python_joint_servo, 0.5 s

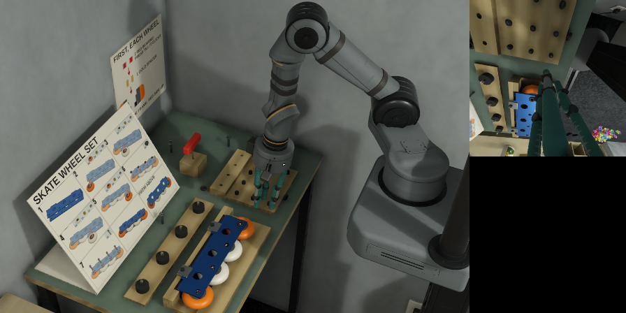R joints 54 -73 43 135 -40 -5 97, 422 -17 69, 7 7 -100, -58 -81 -10, 30. Torso joints 901. Base. Camera -27 1135 1304, 32 -68 -66, -90 -43 1
arm.servo_j([0.936, -1.275, 0.749, 2.359, -0.696, -0.083, 1.697])
arm.gripper.move(0.030)
torso.move(0.901)
base.move(0.000, 0.000, 0.000)

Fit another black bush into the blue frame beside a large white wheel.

arm.servo_j([1.431, -1.440, 0.840, 2.328, -0.748, -0.271, 1.627])
